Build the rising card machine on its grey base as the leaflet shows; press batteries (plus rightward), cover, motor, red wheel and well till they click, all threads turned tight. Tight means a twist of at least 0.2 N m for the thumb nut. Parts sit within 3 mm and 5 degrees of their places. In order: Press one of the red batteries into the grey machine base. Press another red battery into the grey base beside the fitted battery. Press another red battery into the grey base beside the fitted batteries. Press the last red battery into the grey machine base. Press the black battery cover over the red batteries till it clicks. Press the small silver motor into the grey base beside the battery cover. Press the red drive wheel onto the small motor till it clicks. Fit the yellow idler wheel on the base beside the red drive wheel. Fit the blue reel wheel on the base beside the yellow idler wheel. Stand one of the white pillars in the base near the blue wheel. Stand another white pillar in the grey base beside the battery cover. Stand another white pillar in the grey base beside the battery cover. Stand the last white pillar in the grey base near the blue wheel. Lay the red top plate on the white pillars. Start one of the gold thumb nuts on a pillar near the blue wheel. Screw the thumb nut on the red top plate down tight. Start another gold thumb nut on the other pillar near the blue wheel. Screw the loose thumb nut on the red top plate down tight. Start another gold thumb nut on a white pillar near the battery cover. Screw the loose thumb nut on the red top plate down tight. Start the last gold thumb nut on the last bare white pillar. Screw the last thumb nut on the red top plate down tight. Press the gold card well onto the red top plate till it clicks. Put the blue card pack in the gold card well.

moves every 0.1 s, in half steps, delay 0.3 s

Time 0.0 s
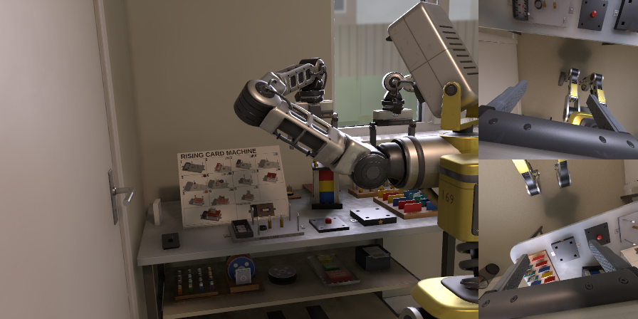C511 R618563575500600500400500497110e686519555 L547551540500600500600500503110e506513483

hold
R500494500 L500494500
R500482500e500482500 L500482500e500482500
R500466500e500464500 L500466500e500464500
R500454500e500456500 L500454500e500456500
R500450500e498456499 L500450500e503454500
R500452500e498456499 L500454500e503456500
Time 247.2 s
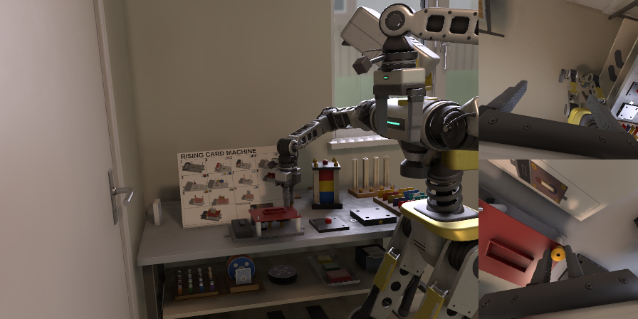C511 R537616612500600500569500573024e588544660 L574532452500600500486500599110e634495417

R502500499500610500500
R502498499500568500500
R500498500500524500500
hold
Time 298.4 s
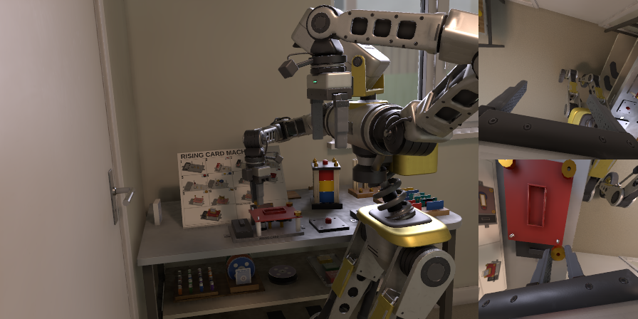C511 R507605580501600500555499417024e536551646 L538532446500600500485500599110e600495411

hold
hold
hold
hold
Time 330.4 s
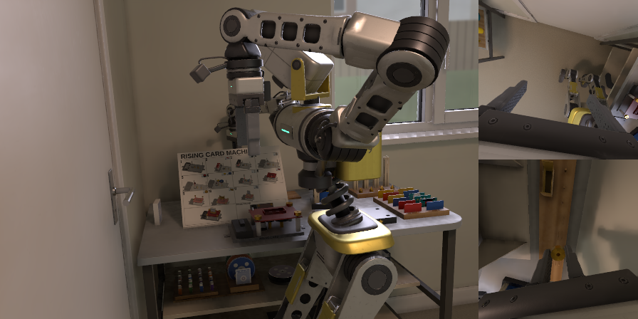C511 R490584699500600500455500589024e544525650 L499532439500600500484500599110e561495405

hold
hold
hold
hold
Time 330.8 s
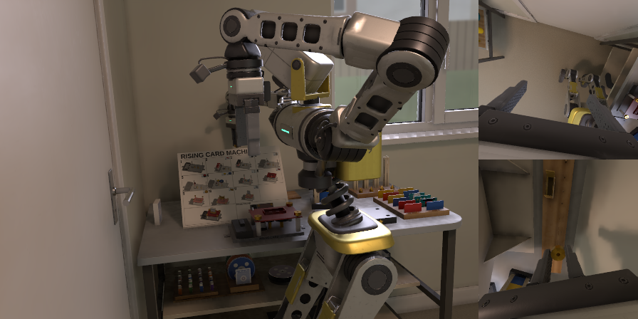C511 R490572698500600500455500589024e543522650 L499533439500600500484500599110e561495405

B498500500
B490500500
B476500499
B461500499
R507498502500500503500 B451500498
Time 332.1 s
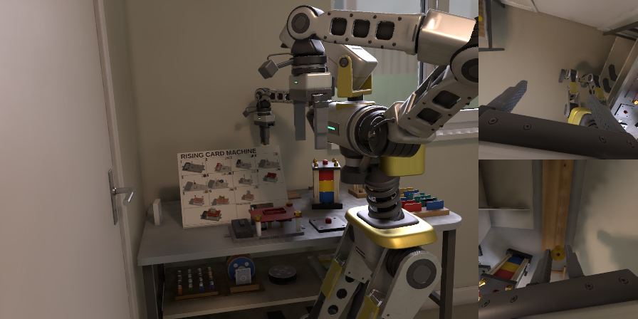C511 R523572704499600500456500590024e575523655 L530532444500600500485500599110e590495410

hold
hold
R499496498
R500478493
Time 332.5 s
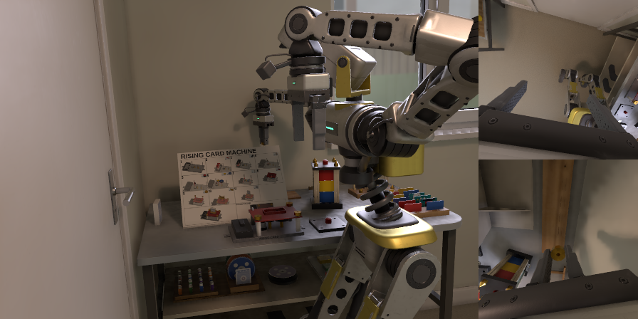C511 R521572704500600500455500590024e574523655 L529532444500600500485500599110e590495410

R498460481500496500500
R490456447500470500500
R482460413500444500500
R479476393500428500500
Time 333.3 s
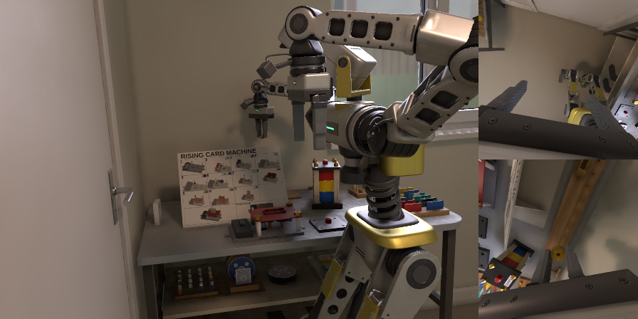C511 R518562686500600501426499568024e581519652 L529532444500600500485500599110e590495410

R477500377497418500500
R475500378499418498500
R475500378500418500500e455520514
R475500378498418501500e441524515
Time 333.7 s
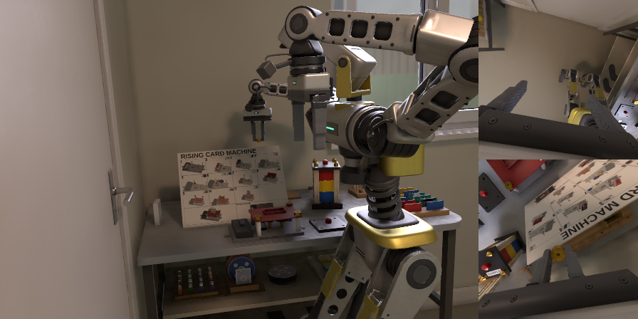C511 R513562660500600501401500513024e584521652 L529532444500600500485500599110e590495410

R477504380497418500500e425526514
R477528387499418498500
R479556400499420498500
R486584425497420500500
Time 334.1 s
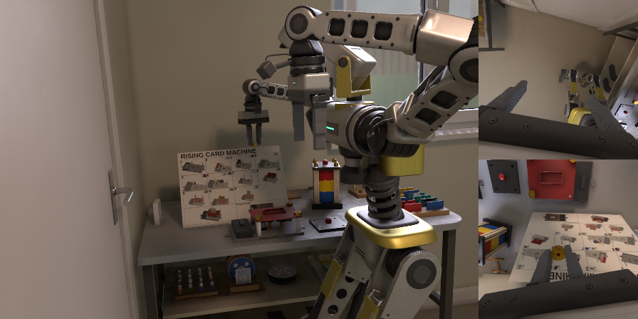C511 R508562633500600501412500453024e575524655 L529532444500600500485500599110e590495410

R491606452498420501500
R494618469498420501500
R495620481498420501500
R497614490500424500500
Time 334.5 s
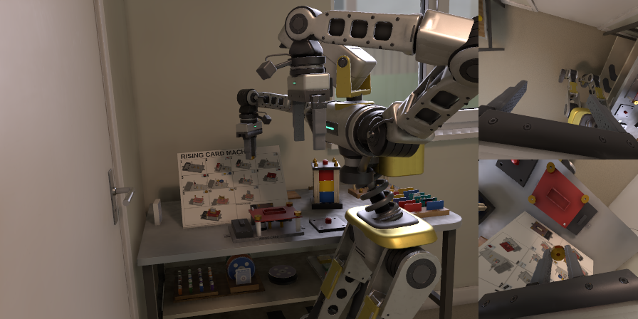C511 R504573612501600500455501411024e560529656 L529533444500600500485500599110e590495410

R499604496501430502500
R499578498498448501500
R500550500500466500500
R500526500501482502500
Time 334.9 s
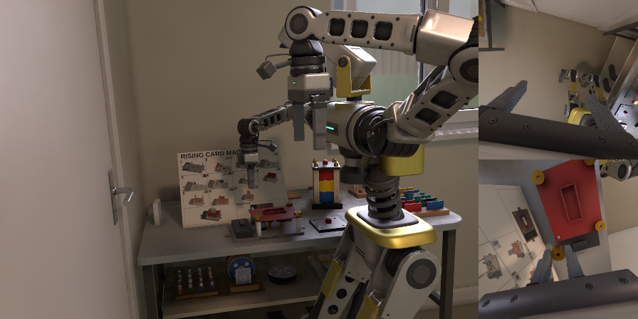C511 R503599607501600500514500401024e554531656 L529532444500600500485500599110e590495410

hold
hold
hold
hold
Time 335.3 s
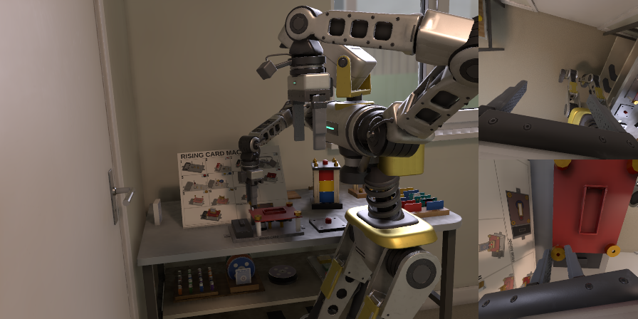C511 R503611607500600500542500409024e551534655 L529532444500600500485500599110e590495410

hold
R497498502
hold
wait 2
R500506497
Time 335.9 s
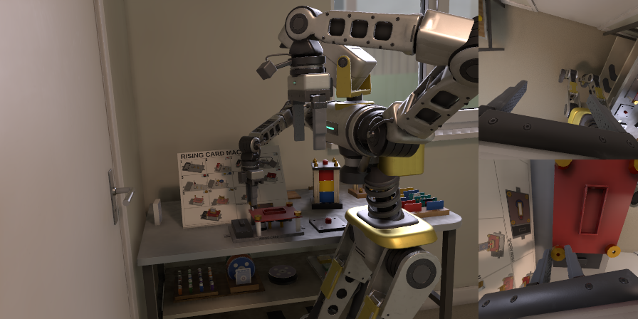C511 R503611607500600500542500409024e551533655 L529532444500600500485500599110e590495410

R500512497
R502514499
R501512502
R501514502
R500514500500508500500
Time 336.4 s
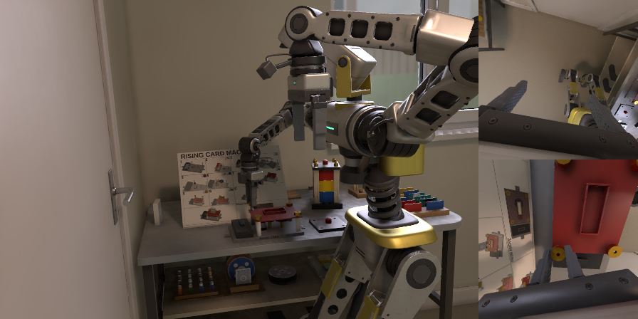C511 R502612607500600500542500409024e551534655 L529532444500600500485500599110e590495410

R500508500500550500500
R500502500500594500500
R500502500500614500500
R500502500500618500500
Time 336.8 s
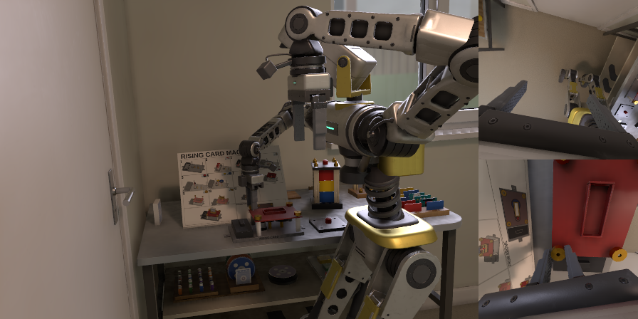C511 R503615607500600500540500408024e550535655 L529532444500600500485500599110e590495410

R499502498500618500500
R499502498500620500500
R499502498498620501500
R500502500498618501500
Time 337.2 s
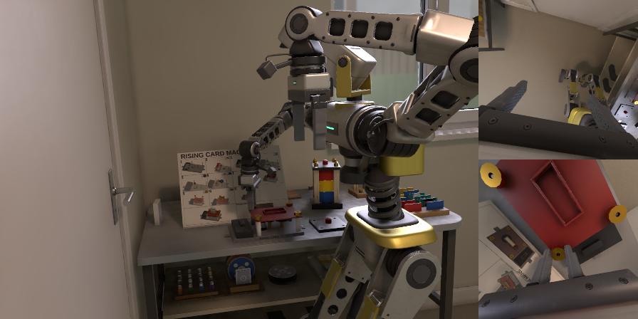C511 R503615607500600500463500407024e550535655 L529533444500600500485500599110e590495410

R499502498500618500500
R499502498500620500500
R499502498498620501500
R499502498498618501500
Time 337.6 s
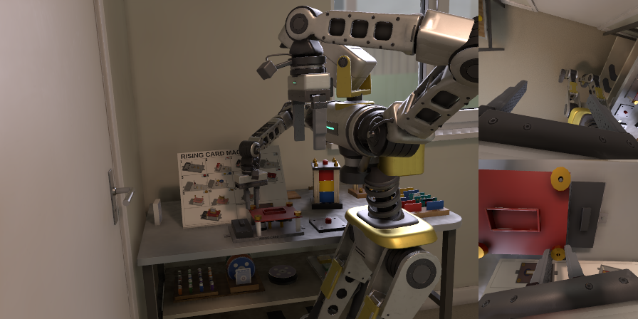C511 R503615607500600500404500470024e550535655 L529533444500600500485500599110e590495410

R499502498498618501500
R499502498500618500500
R499502498500618500500
R499502498500618500500
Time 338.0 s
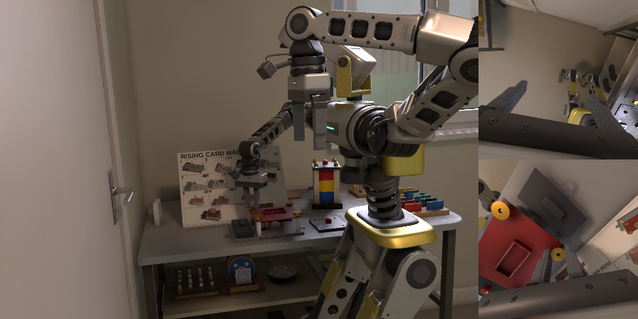C511 R503616607500600500417500556024e549535655 L529532444500600500485500599110e590495410

R499502498500618500500
R499502498500620500500
R499502498500620500500
R499502498500618500500
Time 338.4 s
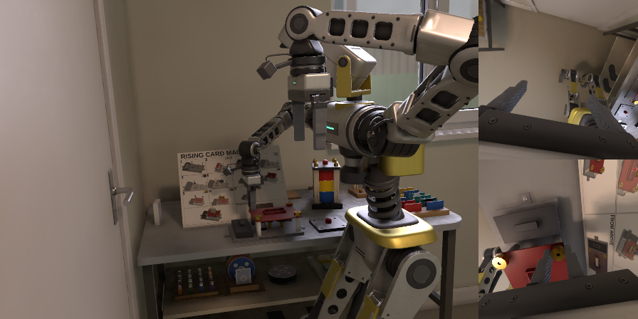C511 R503616607500600500492500600024e549535655 L529532444500600500485500599110e590495410

R499502498500618500500
R499502498500618500500
R499502498500618500500
R499502498500610500500
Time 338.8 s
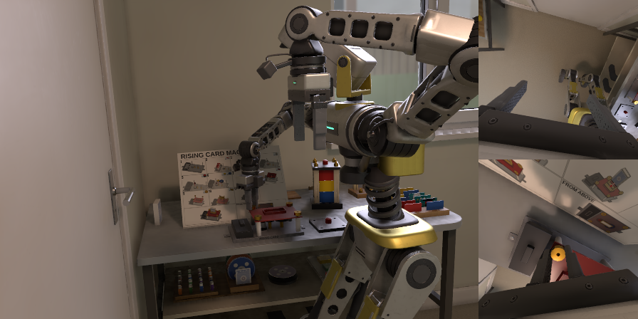C511 R503616607500600500573500569024e549535655 L529532444500600500485500599110e590495410

R499502498500570500500
hold
R499502498500504500500
hold
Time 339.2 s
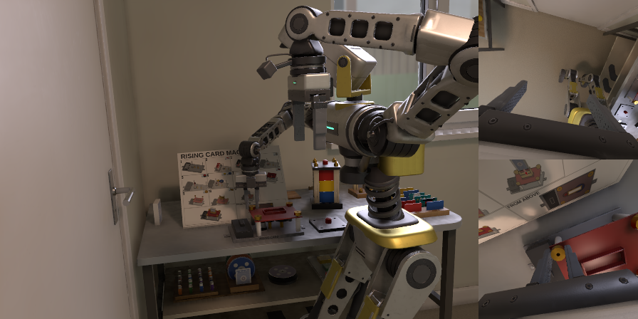C511 R503616607500600500599500489024e549534655 L529532444500600500485500599110e590495410

R499502498500500500510
R499502498500500500508
R500502500500492500500
R501500502500450500500
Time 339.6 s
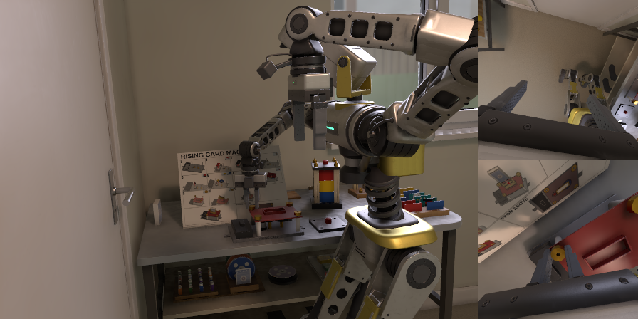C511 R503616607500600500598500478024e549534655 L529532444500600500485500599110e590495410

R501500502500406500500
R500500500500388500500
R500500500500384500500
R500500500500382500500
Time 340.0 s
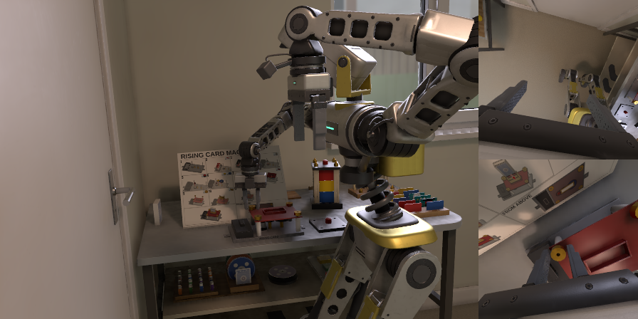C511 R503616607500600500600500494032e549535655 L529532444500600500485500599110e590495410

R500498500500382500500
R500500500500382500500
R500500500500382500500
R498500501500384500500
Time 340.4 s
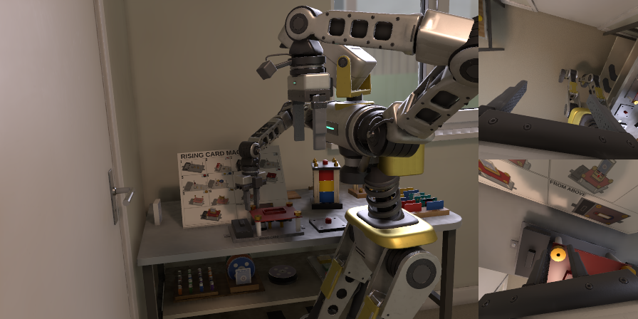C511 R503616607500600500569500573032e549535655 L529532444500600500485500599110e590495410

R500500500500384500500
R500500500498382501500
R500500500498382501500
R500500500500382500500
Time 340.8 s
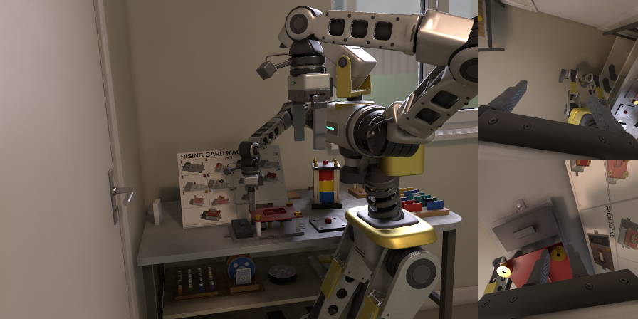C511 R503616607500600500487500599032e549535655 L529532444500600500485500599110e590495410

R500500500500382500500
R500500500500384500500
R500500500500384500500
R500500500500382500500
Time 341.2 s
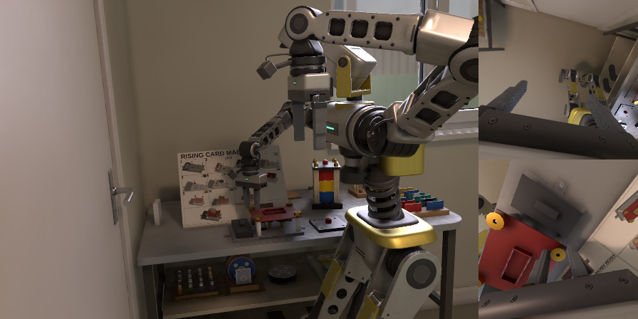C511 R503616607500600500414500551032e549534655 L529532444500600500485500599110e590495410

R500500500500382500500
R500500500500384500500
R500500500500384500500
R500500500500382500500
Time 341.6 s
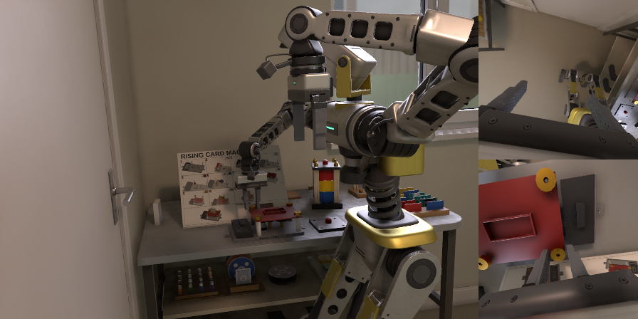C511 R503616607500600500406500466032e549534655 L529532444500600500485500599110e590495410

R500500500500390500468
R500500500500432500500
R499500498500476500500
hold
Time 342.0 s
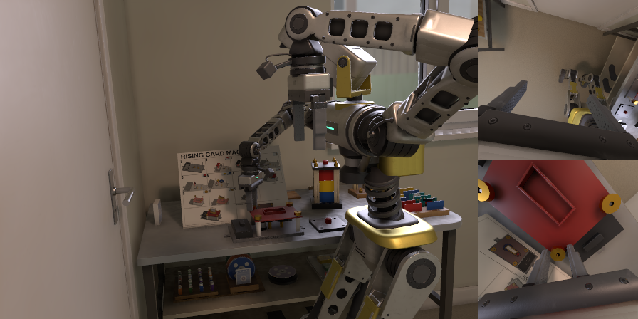C511 R503616607500600500468500405032e549534655 L529532444500600500485500599110e590495410

R500500500500508500500
R500500500500550500500
R500500500500594500500
R499500498500614500500
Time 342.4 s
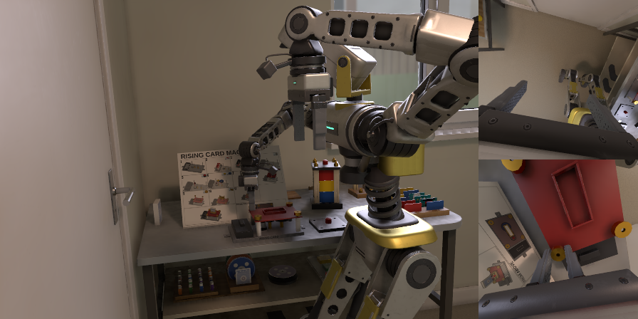C511 R503616607500600500498500400024e549534655 L529532444500600500485500599110e590495410

R499500498500618500500
R499500498500618500500
R500500500500618500500
R500500500500616500500
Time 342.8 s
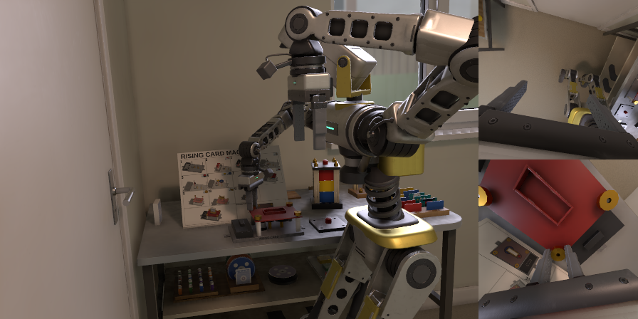C511 R503616607500600500442500418024e549534655 L529532444500600500485500599110e590495410

R499500498500616500500
R499500498500618500500
R499500498500618500500
R499500498500618500500
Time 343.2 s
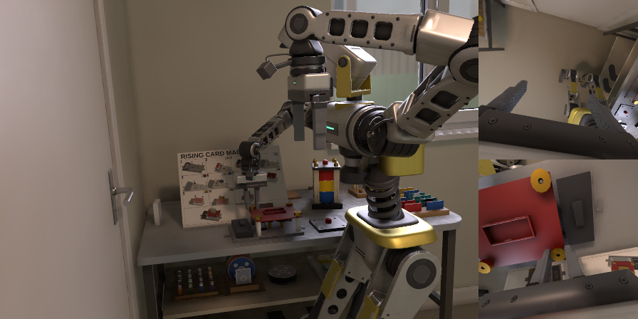C511 R503616607500600500400500493024e549534655 L529532444500600500485500599110e590495410

R499500498500618500500
R499500498500618500500
R499500498500616500500
R499500498500616500500
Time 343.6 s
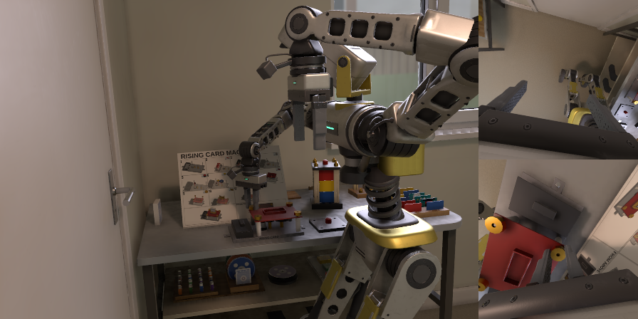C511 R503616607500600500432500574024e549534655 L529532444500600500485500599110e590495410

R499500498500618500500
R499500498500618500500
R499500498500618500500
R499500498500618500500
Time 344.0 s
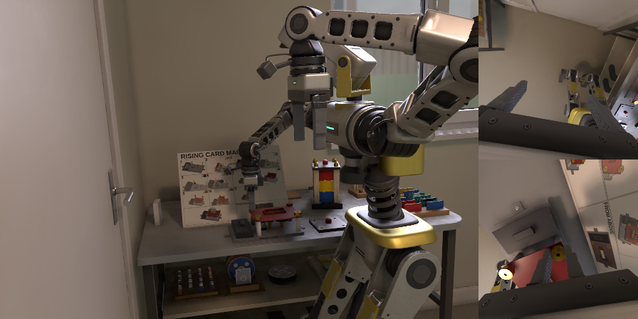C511 R503616607500600500515500599024e549534655 L529532444500600500485500599110e590495410

R499500498500618500500
R499500498500616500500
R500500500500608500500
R500500500500568500500
